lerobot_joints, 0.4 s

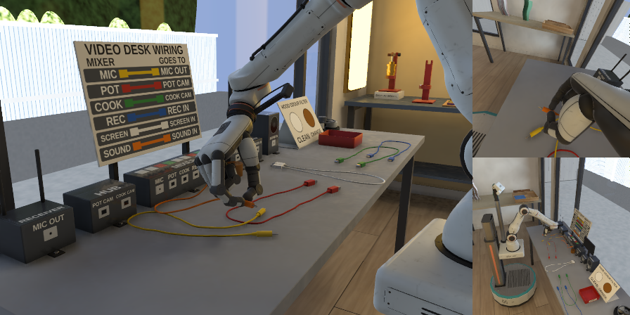R joints -4 22 108 -113 -85 110, 463 177 71, -38 3 -92, 9 100 -1, 0, tips 23 52 155, 26 77 157, 10 65 88, -14 61 79, -31 60 71. Torso joints 394. Base. Camera -47 769 372, 65 -72 -25, -74 -67 0
{"j1.pos": -3.9, "j2.pos": 22.0, "j3.pos": 107.6, "j4.pos": -113.1, "j5.pos": -85.3, "j6.pos": 109.9, "grip.pos": 0, "thumb_x.pos": 23.2, "thumb_y.pos": 52.4, "thumb_z.pos": 154.8, "index_x.pos": 26.1, "index_y.pos": 76.7, "index_z.pos": 157.0, "middle_x.pos": 9.5, "middle_y.pos": 64.7, "middle_z.pos": 88.1, "ring_x.pos": -14.2, "ring_y.pos": 61.4, "ring_z.pos": 78.5, "little_x.pos": -31.3, "little_y.pos": 60.0, "little_z.pos": 71.4, "t1.pos": 394.0, "forward.pos": 0.0, "left.pos": 0.0, "turn_left.pos": 0.0}

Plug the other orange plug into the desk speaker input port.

{"j1.pos": 2.7, "j2.pos": 17.5, "j3.pos": 109.8, "j4.pos": -111.1, "j5.pos": -81.0, "j6.pos": 115.8, "grip.pos": 0, "thumb_x.pos": 27.3, "thumb_y.pos": 73.4, "thumb_z.pos": 143.8, "index_x.pos": 30.1, "index_y.pos": 58.2, "index_z.pos": 145.5, "middle_x.pos": 9.5, "middle_y.pos": 64.3, "middle_z.pos": 88.0, "ring_x.pos": -14.3, "ring_y.pos": 61.6, "ring_z.pos": 78.6, "little_x.pos": -30.7, "little_y.pos": 60.0, "little_z.pos": 71.8, "t1.pos": 394.0, "forward.pos": 0.1, "left.pos": 0.0, "turn_left.pos": 0.0}
